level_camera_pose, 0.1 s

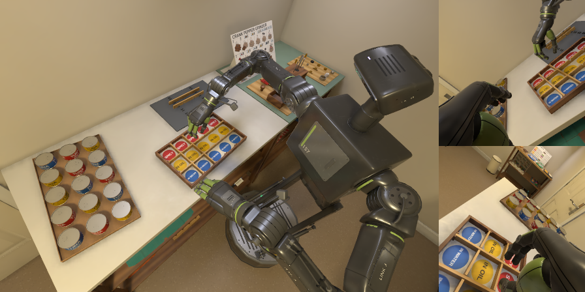R -9 706 591, -7 99 -8, -69 -10 -71, 28, tips 15 25 125, 24 68 125, 6 69 125, -10 41 66, -22 39 59. L 65 606 251, -19 96 22, 65 29 -70, 96, tips 15 12 123, 21 -106 124, 4 -106 125, -13 -107 122, -28 -104 102. Base. Camera 851, 9 80 60, 99 -12 0
R498677398493599492431490429028t500500500i500500500m500500500r500500500l500500500 L516652313481596522565529430096t500500500i500500500m500500500r500500500l500500500 B500500500

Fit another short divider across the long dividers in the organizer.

R497677400493599492428490431028i500501500 L516651313
